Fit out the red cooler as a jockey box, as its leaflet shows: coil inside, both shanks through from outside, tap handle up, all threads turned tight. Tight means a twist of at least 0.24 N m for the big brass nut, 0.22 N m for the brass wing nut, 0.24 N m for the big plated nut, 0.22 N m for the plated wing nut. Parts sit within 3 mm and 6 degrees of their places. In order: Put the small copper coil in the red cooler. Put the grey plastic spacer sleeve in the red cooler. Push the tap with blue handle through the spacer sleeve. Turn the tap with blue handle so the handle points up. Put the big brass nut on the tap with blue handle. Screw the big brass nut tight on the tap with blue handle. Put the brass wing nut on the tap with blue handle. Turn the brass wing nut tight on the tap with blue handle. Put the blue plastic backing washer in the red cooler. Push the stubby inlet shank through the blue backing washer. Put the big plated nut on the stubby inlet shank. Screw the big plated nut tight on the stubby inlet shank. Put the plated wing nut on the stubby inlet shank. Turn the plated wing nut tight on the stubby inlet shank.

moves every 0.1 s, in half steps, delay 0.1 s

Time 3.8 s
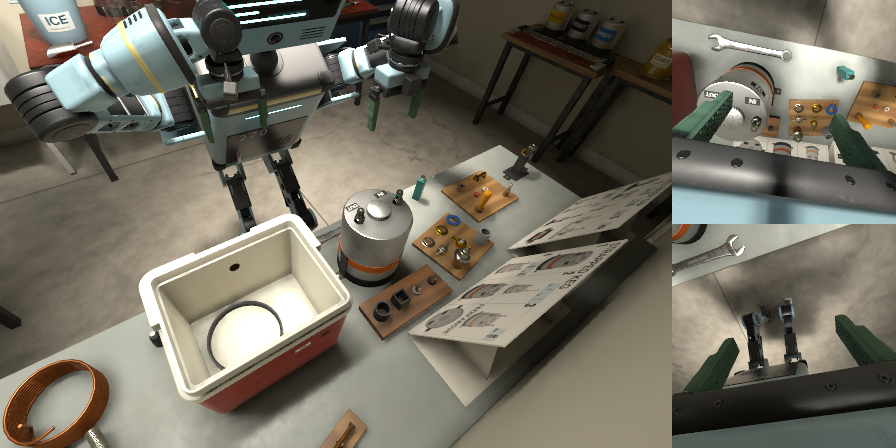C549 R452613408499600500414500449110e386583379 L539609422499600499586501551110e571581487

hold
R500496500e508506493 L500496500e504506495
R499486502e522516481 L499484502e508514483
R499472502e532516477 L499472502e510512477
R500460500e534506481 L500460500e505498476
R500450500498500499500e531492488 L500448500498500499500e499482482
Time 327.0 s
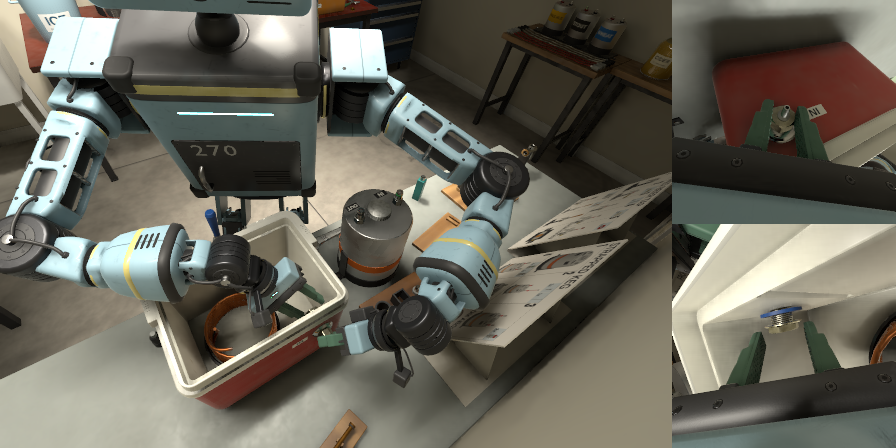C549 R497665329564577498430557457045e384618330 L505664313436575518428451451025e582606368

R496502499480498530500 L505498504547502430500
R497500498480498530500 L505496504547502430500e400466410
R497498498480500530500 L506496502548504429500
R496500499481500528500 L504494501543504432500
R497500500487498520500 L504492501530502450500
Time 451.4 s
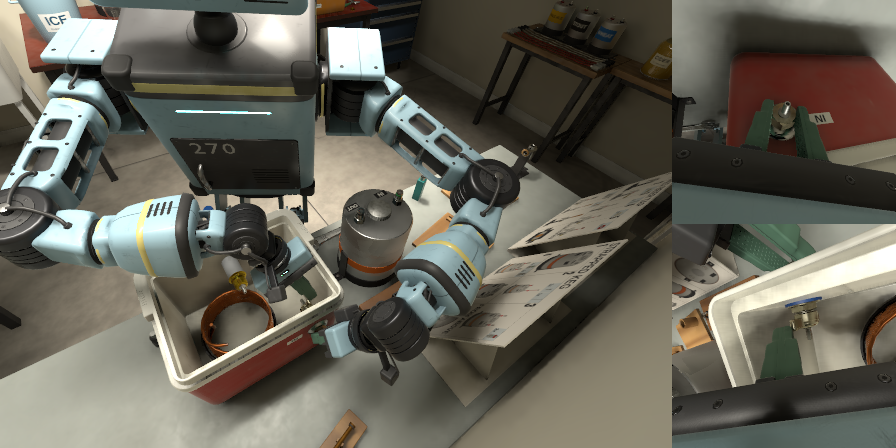C549 R496656332550587496423542452000e393602328 L502664316448581526422467447025e576606363

R456534472510500487500e437526508
R467544480509500484500
R486552492508502486500
R504556505508502489500
R516548512506500492500
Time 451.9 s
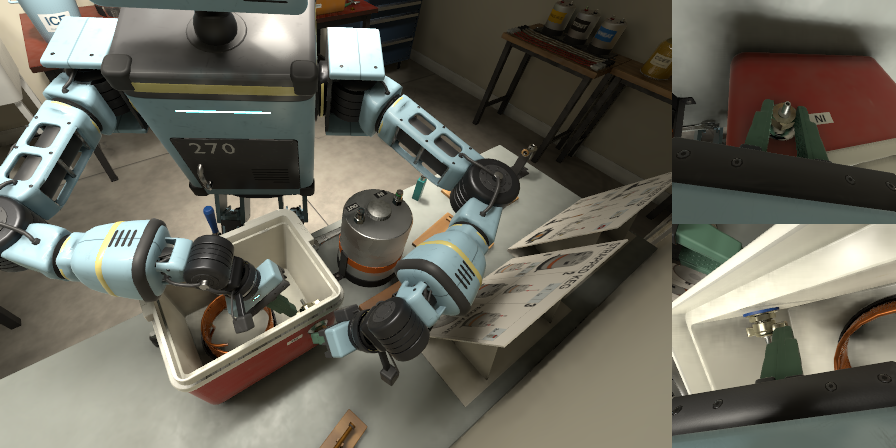C549 R487665327559580502428554456000e379610330 L502664316448581526422467447025e576606363

R514532511504500495500
R503508502500500500500
R489484492496500505500
R478460483494500508500
R473450482493500512500
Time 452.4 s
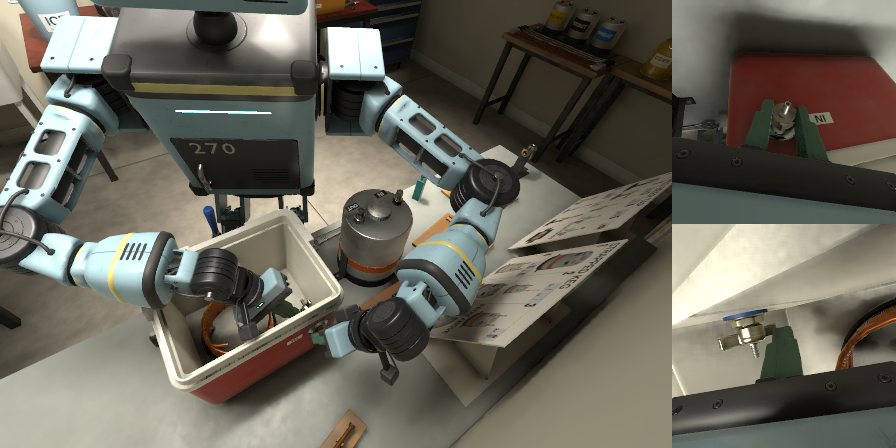C549 R489670328562579504430557457000e379615331 L502664316448581526422467447025e576606363

R486442489491498516500e506442485
R503442500489498514500e525440484
R512452504490500513500
R511468506496500509500
R506482505
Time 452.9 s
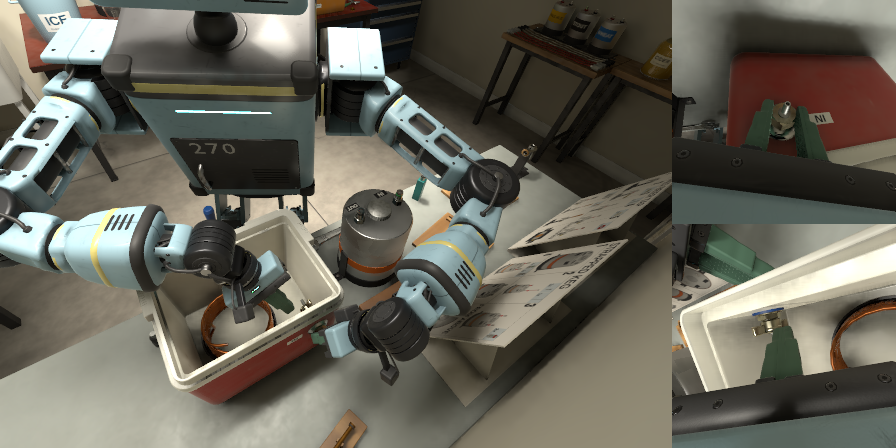C549 R487656326552586497424544453000e382601328 L502664316448581526422467447025e576606363

R502494501499500502500
hold
hold
R517492510
R533484520
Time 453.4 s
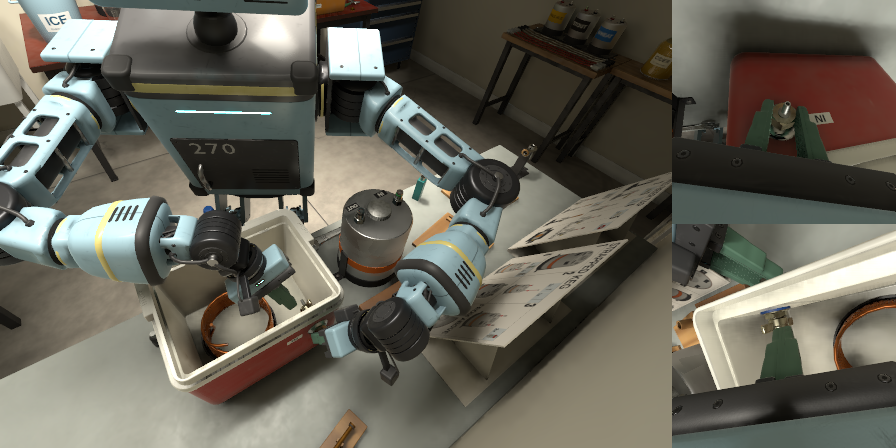C549 R488654326550587496423542452000e384599327 L502664316448581526422467447025e576606363

R539480522
R536482519
R522488514
R508500506
R506516505
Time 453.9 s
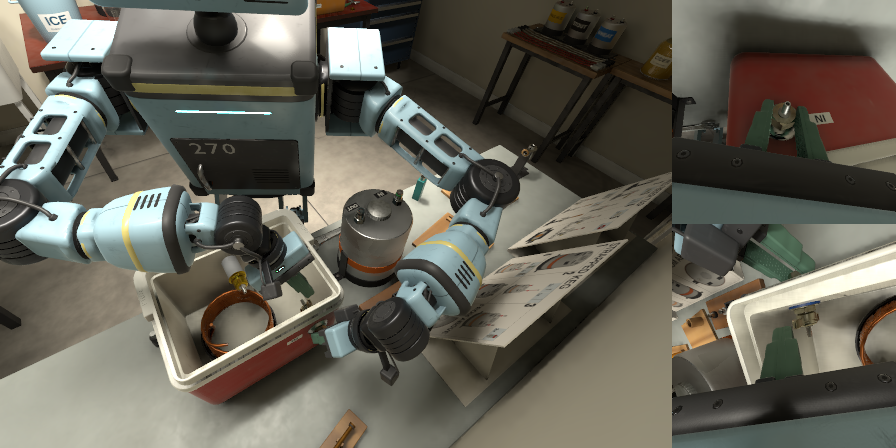C549 R496650331550587496423542452000e392598327 L502664316448581526422467447025e576606363

R511530508
R507528508
R499520502e502504501
R492510497
R490502493
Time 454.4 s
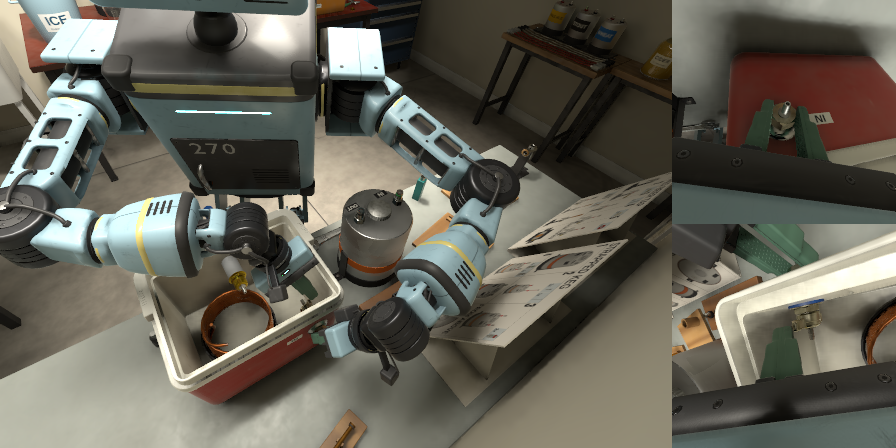C549 R498655332550587497423542452000e394600328 L502664316448581526422467447025e576606363

R490502493
hold
hold
R490504493
R489504492
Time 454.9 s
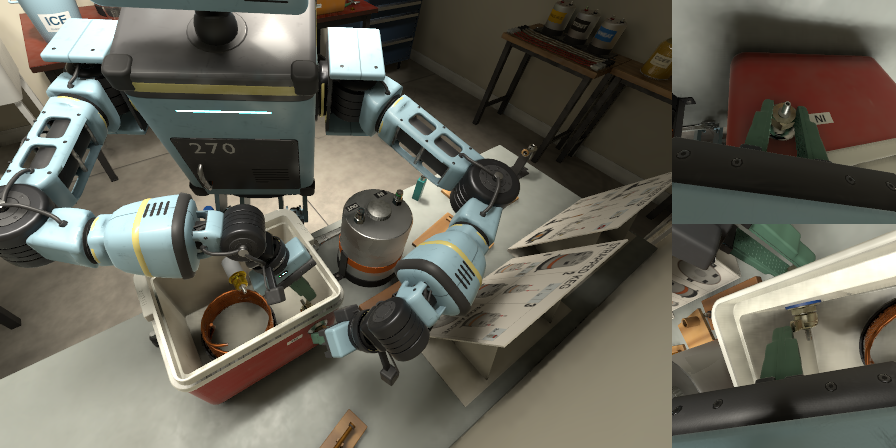C549 R497655332551586497424543452000e393600328 L502664316448581526422467447025e576606363

R489504492
hold
hold
hold
R490506493
R489506492
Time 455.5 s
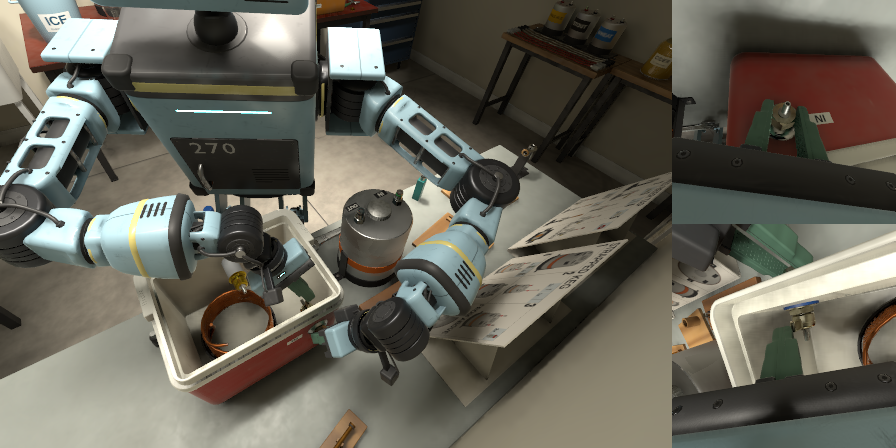C549 R496655331551586497424543452000e392600327 L502664316448581526422467447025e576606363

hold
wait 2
R495508496
R500504497
R496488495
R492466491 L496500502500500500525
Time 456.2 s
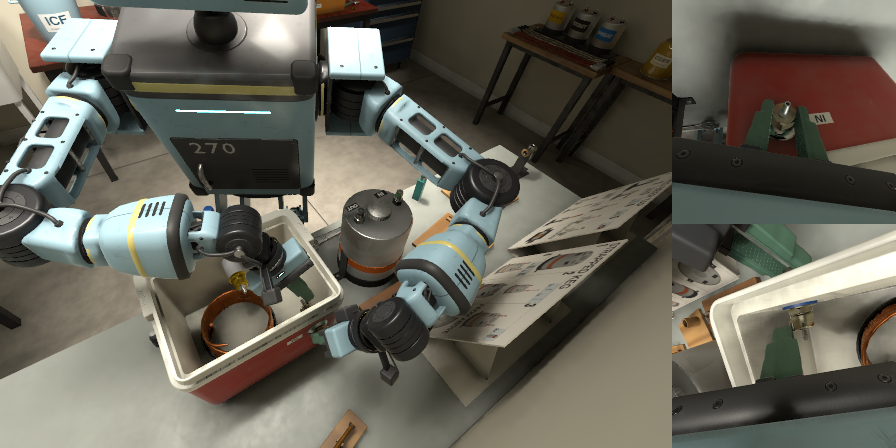C549 R496655331551586497424543452000e392600327 L502664316448581526422467447025e576606363

R490436493
R492416497e492448497 L499498502
R496400499e497438498 L510486497
R498394499e498440499 L520470490
R500414500e504452501 L529452484
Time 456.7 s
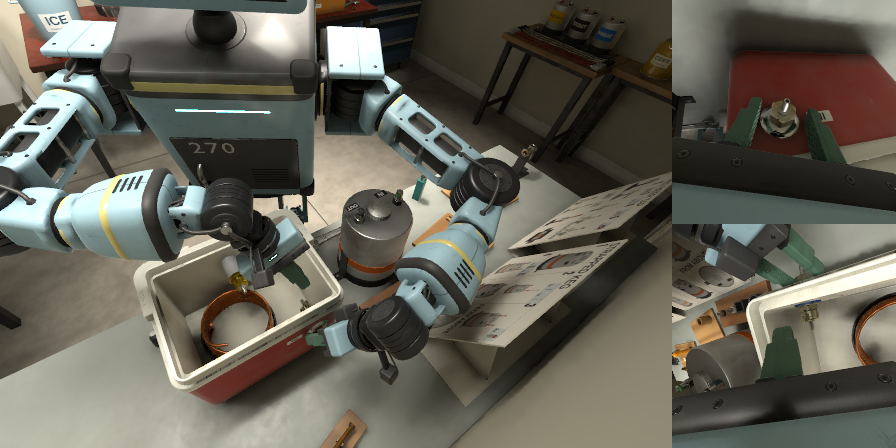C549 R494637329550586496423542452000e390590327 L503663316448581526422467447050e576605363

R500438500 L533434482
R502466501 L528414486
L517402490
L505414496
L500436500e503470500
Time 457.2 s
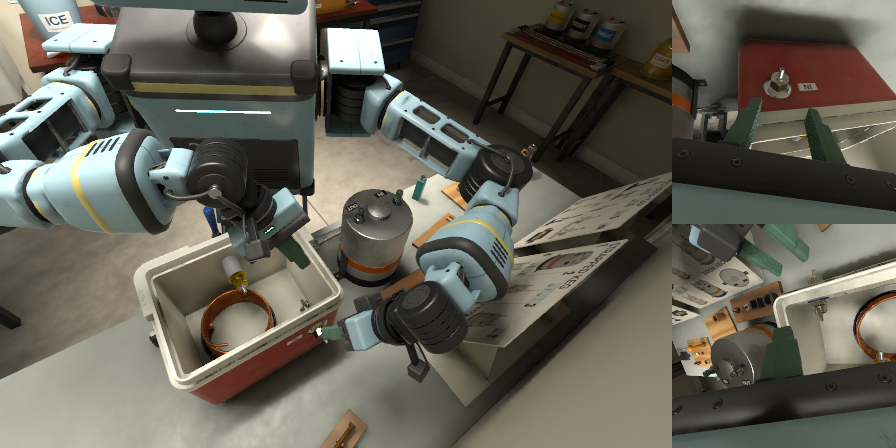C549 R494622329550587496423542452000e391582327 L510644312448581526422467447050e578598364

L500466500
L500488500
L500500500
hold
hold
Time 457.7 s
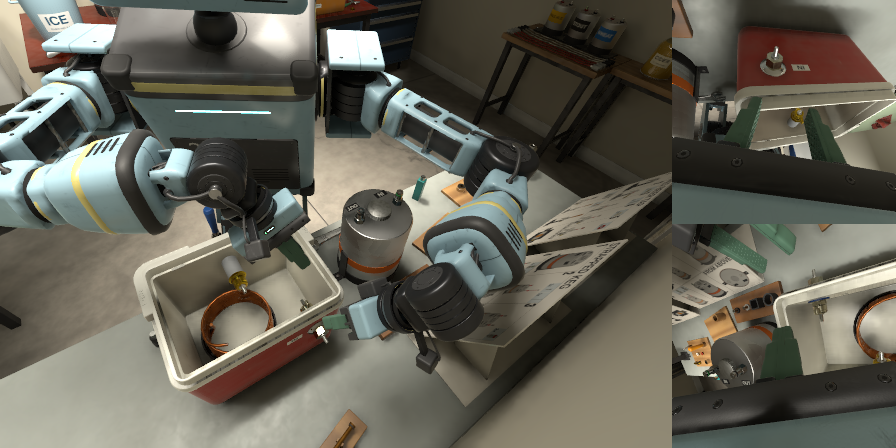C549 R494623329550587496423542452000e391582327 L510635312448581526422467447050e578594363

hold
hold
hold
hold
hold
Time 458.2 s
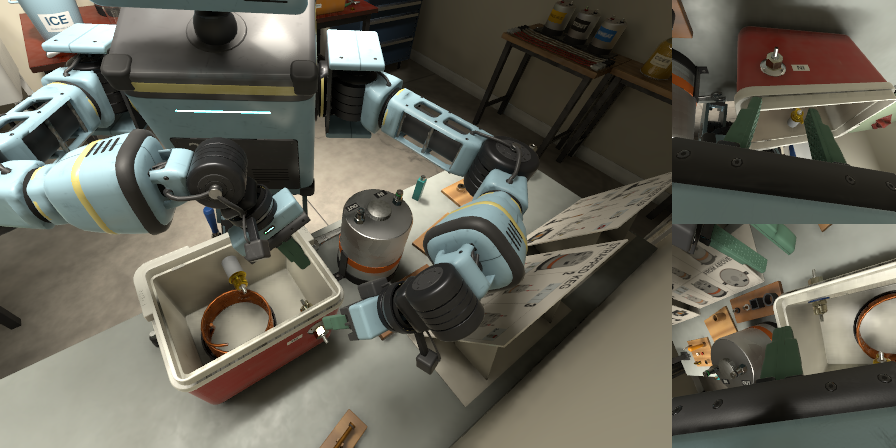C549 R494622329550587496423542452000e391582327 L510635312448581526422467447050e578594363

done
